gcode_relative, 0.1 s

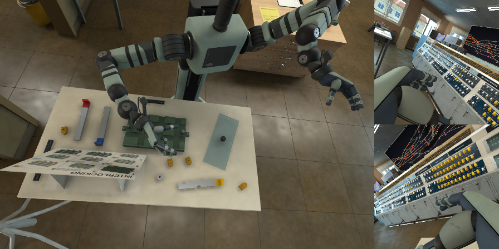R 494 -310 310, 29 95 -13, 96 -29 1, 81, tips 13 -11 103, 20 89 104, 5 90 105, -9 34 57. L 555 229 479, 92 -35 -17, -36 -93 -10, 81, tips 13 10 103, 18 -89 104, 3 -89 105, -11 -90 102. Base. Camera 692 -402 923, -36 22 -91, 26 96 13

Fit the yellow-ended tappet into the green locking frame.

T1 G91 G1 X8.3 Y-1.6 Z-10.2 A-3.2 B2.0 C-0.6 S75.2
T1 M100 (thumb) 0.0 4.0 0.0
T1 M100 (index) 0.0 -3.9 0.0
T1 M100 (middle) 0.0 -3.0 0.0
T2 G91 G1 X2.6 Y-3.6 Z-14.4 A3.3 B2.4 C-1.4 S80.6
